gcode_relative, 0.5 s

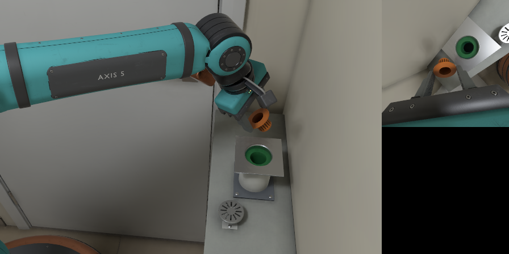R 661 -97 150, 41 -9 -91, -88 -30 -37, 53. Camera 240 -509 739, 36 57 -74, 85 -53 0

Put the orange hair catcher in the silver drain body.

G91 G1 X-10.8 Y-18.4 Z4.3 A12.7 B4.8 C-13.1 S47.9
